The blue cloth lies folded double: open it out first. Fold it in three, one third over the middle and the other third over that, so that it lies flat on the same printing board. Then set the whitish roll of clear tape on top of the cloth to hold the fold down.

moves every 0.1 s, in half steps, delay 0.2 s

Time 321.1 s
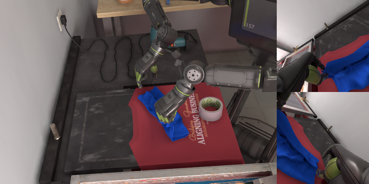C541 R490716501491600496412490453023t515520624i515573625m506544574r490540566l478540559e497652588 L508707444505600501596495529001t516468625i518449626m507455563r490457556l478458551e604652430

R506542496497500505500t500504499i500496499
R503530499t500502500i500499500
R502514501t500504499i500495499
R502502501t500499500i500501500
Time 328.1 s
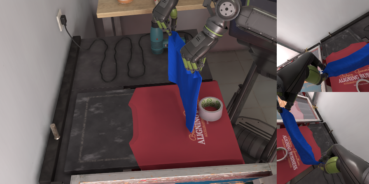C541 R516655509517598512419521446000t517537626i520553626m506545563r490543556l478542551e498627584 L531655449508600502596492527001t516468625i518449625m507455563r490457556l478458551e618626423

hold
hold
hold
hold
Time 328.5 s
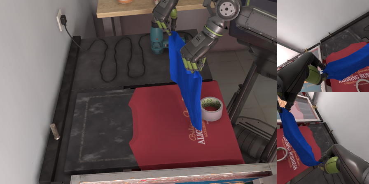C541 R516655509517598512419521446000t517537626i520553626m506545563r490543556l478542551e498627584 L531655449508600502596492527001t516468625i518449625m507455563r490457556l478458551e618626423

hold
hold
hold
hold
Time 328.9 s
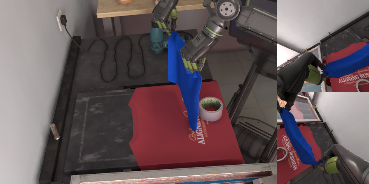C541 R516655509517598512419521446000t517537626i520553626m506545563r490543556l478542551e498627584 L531655449508600502596492527001t516468625i518449625m507455563r490457556l478458551e618626423

hold
hold
hold
hold
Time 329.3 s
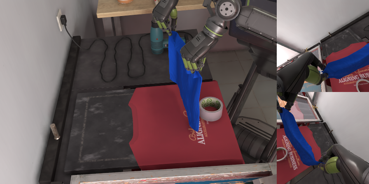C541 R516655509517598512419521446000t517537626i520553626m506545563r490543556l478542551e498627584 L531655449508600502596492527001t516468625i518449625m507455563r490457556l478458551e618626423

hold
hold
hold
hold
